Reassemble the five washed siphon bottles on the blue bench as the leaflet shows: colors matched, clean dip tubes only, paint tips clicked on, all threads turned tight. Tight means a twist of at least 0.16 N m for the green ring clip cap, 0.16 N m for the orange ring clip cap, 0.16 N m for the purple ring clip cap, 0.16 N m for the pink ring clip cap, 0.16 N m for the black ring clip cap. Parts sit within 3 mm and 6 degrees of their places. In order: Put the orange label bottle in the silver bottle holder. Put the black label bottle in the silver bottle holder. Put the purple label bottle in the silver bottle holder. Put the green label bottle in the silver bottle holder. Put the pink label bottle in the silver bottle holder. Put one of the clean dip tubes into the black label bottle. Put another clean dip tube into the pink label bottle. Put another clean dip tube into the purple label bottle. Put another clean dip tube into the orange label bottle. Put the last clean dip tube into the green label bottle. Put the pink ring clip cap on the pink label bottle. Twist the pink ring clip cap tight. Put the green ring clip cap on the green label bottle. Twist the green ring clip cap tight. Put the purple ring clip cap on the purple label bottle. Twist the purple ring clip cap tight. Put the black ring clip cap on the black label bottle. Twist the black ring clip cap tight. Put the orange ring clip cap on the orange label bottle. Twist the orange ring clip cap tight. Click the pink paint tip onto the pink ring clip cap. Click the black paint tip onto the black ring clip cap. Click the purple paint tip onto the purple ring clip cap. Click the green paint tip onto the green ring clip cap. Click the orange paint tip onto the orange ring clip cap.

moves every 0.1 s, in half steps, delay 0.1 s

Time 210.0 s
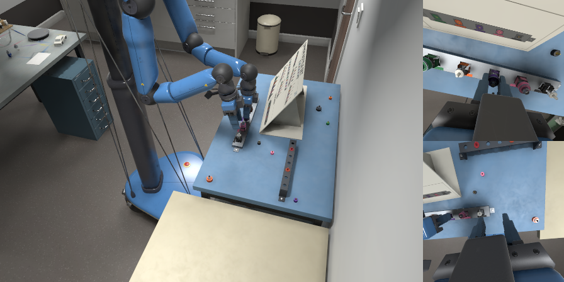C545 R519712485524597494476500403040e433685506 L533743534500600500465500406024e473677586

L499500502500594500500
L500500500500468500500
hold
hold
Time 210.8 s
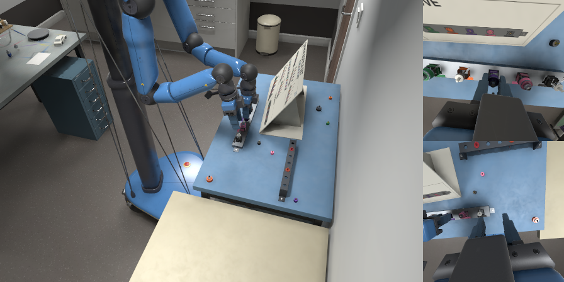C545 R519712485524597494476500403040e433685506 L533743534500600500458500409024e473677586

L500500500500580500500
L499500502500576500500
L499500502500548500500
hold
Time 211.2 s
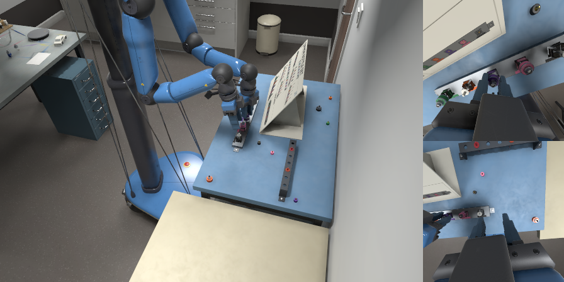C545 R519712485524597494476500403040e433685506 L533743534500600499417500444025e473677587

hold
hold
L500500500503502500510
L500500500503502500509
L502500501500502500500
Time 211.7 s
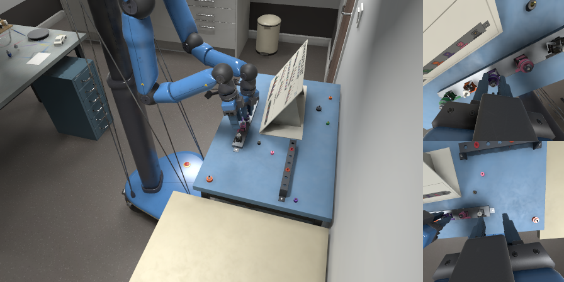C545 R519712485524597494476500403040e433685506 L533743534500600500416500446024e473677586

hold
hold
hold
hold
hold
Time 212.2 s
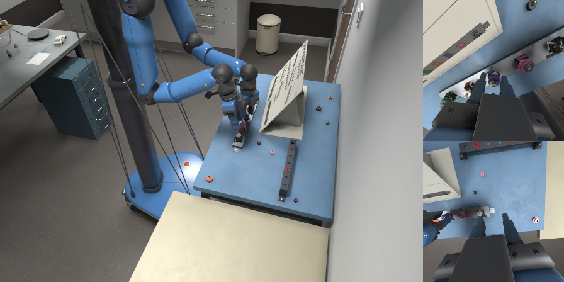C545 R519712485524597494476500403040e433685506 L533743534500600500415500447033e473677586

L498498499500500500467
hold
L500500500
hold
hold
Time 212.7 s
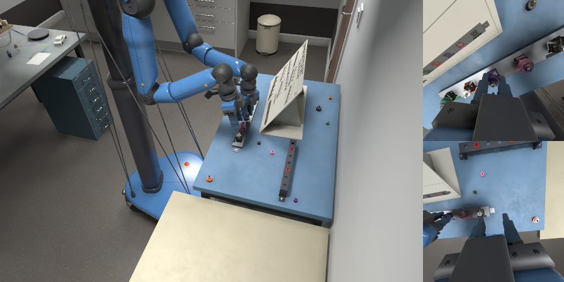C545 R519712485524597494476500403040e433685506 L533743534500600500415500447024e473677586

hold
L500500500500516500500
L500500500500532500500
L500500500500538500500
L500500500500538500500
